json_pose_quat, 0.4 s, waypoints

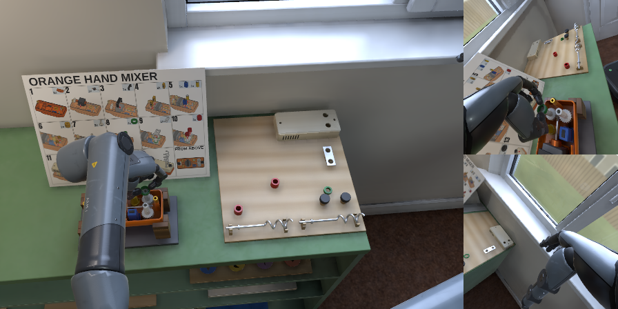R 421 -331 405, 0 0 -100, 100 0 0, 96, tips 17 -13 122, 29 106 123, 6 107 125, -18 107 121. L 586 352 139, -4 7 -100, -32 94 8, 6, tips 17 -31 107, 25 -62 108, 6 -45 64, -14 -43 57. Camera 104 381 1011, 48 -24 -84, -41 -91 4
{"right": {"position": [0.421, -0.331, 0.405], "rotation": [0.001, -0.709, -0.705, 0.000], "gripper": 0.096, "thumb": [0.017, -0.013, 0.122], "index": [0.029, 0.106, 0.123], "middle": [0.006, 0.107, 0.125], "ring": [-0.018, 0.107, 0.121]}, "left": {"position": [0.586, 0.352, 0.139], "rotation": [0.015, 0.163, -0.986, -0.038], "gripper": 0.006, "thumb": [0.017, -0.031, 0.107], "index": [0.025, -0.062, 0.108], "middle": [0.006, -0.045, 0.064], "ring": [-0.014, -0.043, 0.057]}}

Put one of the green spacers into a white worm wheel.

{"right": {"index": [0.029, 0.106, 0.124]}, "left": {"position": [0.587, 0.352, 0.136], "rotation": [0.013, 0.162, -0.986, 0.032], "gripper": 0.000, "thumb": [0.018, -0.036, 0.105], "index": [0.024, -0.056, 0.106], "ring": [-0.013, -0.043, 0.057]}}
